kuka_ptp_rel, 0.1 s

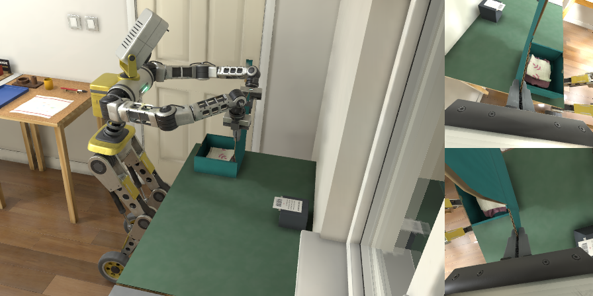R joints 96 22 -80 53 97 -96 -52, 587 -149 241, 2 21 -98, 100 -10 0, 3. L joints 84 34 -69 51 117 -85 -70, 593 175 223, 4 -71 -71, -100 -5 0, 2. Torso joints 372. Base. Camera 793 -1731 1124, -14 85 -51, 98 19 5

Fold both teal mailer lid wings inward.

R: PTP_REL {A1 -0.10, A2 0.95, A3 0.08, A4 2.23, A5 -0.26, A6 0.49, A7 3.79}
R: GRIP(4.6)
L: PTP_REL {A1 -0.69, A2 2.14, A3 0.07, A4 4.35, A5 -0.74, A6 2.75, A7 3.85}
L: GRIP(4.5)
